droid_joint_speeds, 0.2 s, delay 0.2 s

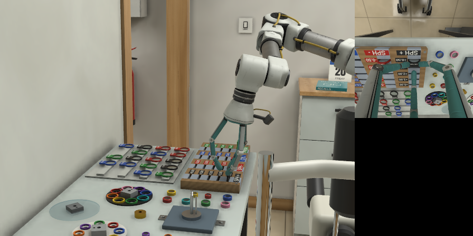R joints 113 29 -107 132 84 -75 40, 482 0 58, 21 2 -98, 43 89 11, 22, tips 0 -18 199, 17 10 200, -12 7 198. Torso joints 291. Base. Camera 244 1353 542, 26 -93 -24, -96 -27 0

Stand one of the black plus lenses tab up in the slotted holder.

[-0.01, 0.00, 0.00, -0.01, -0.01, 0.00, -0.01, 0.96, 0.000, 0.000, 0.000, 0.000, 0.000, 0.000, 0.000, 0.000, 0.000, 0.000, 0.000, 0.000, 0.00]
